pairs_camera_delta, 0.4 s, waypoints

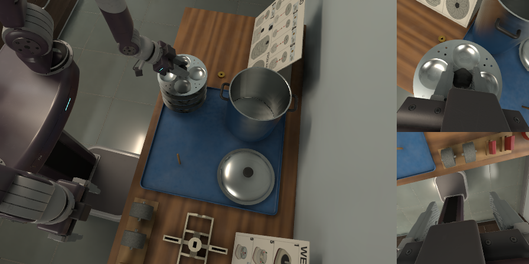R -264 186 606, 0 39 92, -24 90 -37, 94. L -52 -222 921, 67 19 71, 15 91 -38, 33. Base. Camera 971, 0 -39 -92

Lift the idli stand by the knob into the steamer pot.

R: position x=+0 y=-1 z=+0 | L: position x=+0 y=-12 z=-28 rotation rx=+0.0 ry=-0.6 rz=+0.2 grip=-33 | base forward=+1 left=-1 turn_left=+0.0
